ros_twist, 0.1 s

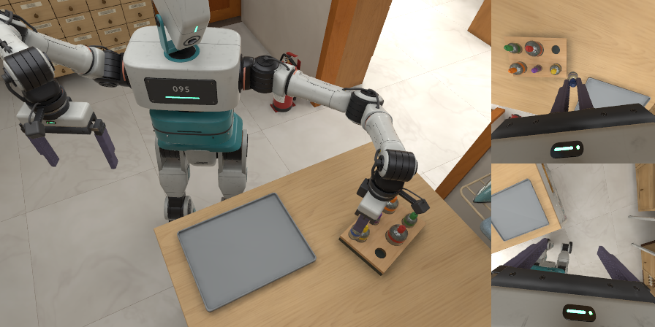R 439 -179 1230, 0 0 -100, 0 -100 0, 128. L 473 505 1044, 0 -1 -100, 82 -58 0, 18. Base. Camera 918 208 1871, -61 -2 -80, -4 100 1

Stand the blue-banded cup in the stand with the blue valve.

right_twist: {linear: {x: 0.000, y: 0.000, z: 0.000}, angular: {x: 0.00, y: 0.00, z: 0.00}}
right_gripper: {position: 0.128}
left_twist: {linear: {x: 0.010, y: 0.219, z: -0.071}, angular: {x: 0.00, y: 0.00, z: 0.00}}
left_gripper: {position: 0.000}
cmd_vel: {linear: {x: 0.000, y: 0.000}, angular: {z: 0.00}}
